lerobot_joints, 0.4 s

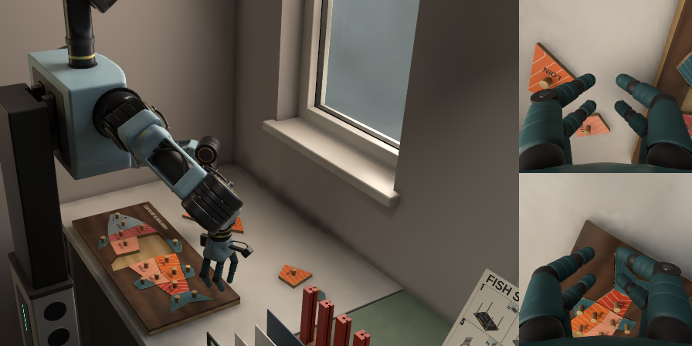R joints 28 76 -77 128 46 -64 -148, 266 -275 898, 0 0 -100, -87 -49 0, 23, tips 19 -19 131, 19 20 131, -19 20 131, -19 -20 131. L joints 15 1 -38 88 10 -99 41, 405 38 889, -1 0 -100, -100 -4 1, 22, tips 19 19 132, 19 -19 131, -19 -19 131, -19 20 131. Torso joints 862. Base. Camera -408 -1441 1872, 50 74 -44, 84 -55 3
{"right_j1.pos": 28.1, "right_j2.pos": 76.1, "right_j3.pos": -77.2, "right_j4.pos": 128.4, "right_j5.pos": 46.2, "right_j6.pos": -63.8, "right_j7.pos": -148.4, "right_grip.pos": 20, "right_thumb_x.pos": 18.9, "right_thumb_y.pos": -19.4, "right_thumb_z.pos": 130.8, "right_index_x.pos": 18.6, "right_index_y.pos": 19.5, "right_index_z.pos": 131.1, "right_middle_x.pos": -18.6, "right_middle_y.pos": 20.0, "right_middle_z.pos": 131.2, "right_ring_x.pos": -18.6, "right_ring_y.pos": -19.9, "right_ring_z.pos": 131.1, "left_j1.pos": 15.1, "left_j2.pos": 1.1, "left_j3.pos": -38.1, "left_j4.pos": 87.6, "left_j5.pos": 10.4, "left_j6.pos": -99.0, "left_j7.pos": 40.6, "left_grip.pos": 20, "left_thumb_x.pos": 18.6, "left_thumb_y.pos": 19.4, "left_thumb_z.pos": 131.5, "left_index_x.pos": 18.6, "left_index_y.pos": -19.1, "left_index_z.pos": 131.1, "left_middle_x.pos": -18.6, "left_middle_y.pos": -19.3, "left_middle_z.pos": 131.2, "left_ring_x.pos": -18.6, "left_ring_y.pos": 19.6, "left_ring_z.pos": 131.0, "t1.pos": 861.6, "forward.pos": 0.0, "left.pos": 0.0, "turn_left.pos": 0.0}

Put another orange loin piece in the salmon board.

{"right_j1.pos": 28.1, "right_j2.pos": 76.2, "right_j3.pos": -77.3, "right_j4.pos": 128.5, "right_j5.pos": 46.1, "right_j6.pos": -63.8, "right_j7.pos": -148.3, "right_grip.pos": 20, "right_thumb_x.pos": 18.9, "right_thumb_y.pos": -20.0, "right_thumb_z.pos": 130.8, "right_index_x.pos": 18.6, "right_index_y.pos": 20.2, "right_index_z.pos": 131.0, "right_middle_x.pos": -18.6, "right_middle_y.pos": 20.5, "right_middle_z.pos": 131.1, "right_ring_x.pos": -18.6, "right_ring_y.pos": -20.5, "right_ring_z.pos": 131.3, "left_j1.pos": 29.4, "left_j2.pos": -1.4, "left_j3.pos": -33.2, "left_j4.pos": 65.0, "left_j5.pos": 14.7, "left_j6.pos": -90.7, "left_j7.pos": 30.4, "left_grip.pos": 20, "left_thumb_x.pos": 18.6, "left_thumb_y.pos": 19.0, "left_thumb_z.pos": 130.9, "left_index_x.pos": 18.6, "left_index_y.pos": -19.4, "left_index_z.pos": 131.2, "left_middle_x.pos": -18.6, "left_middle_y.pos": -19.7, "left_middle_z.pos": 131.3, "left_ring_x.pos": -18.6, "left_ring_y.pos": 19.9, "left_ring_z.pos": 131.0, "t1.pos": 861.6, "forward.pos": -0.1, "left.pos": -0.1, "turn_left.pos": 0.0}
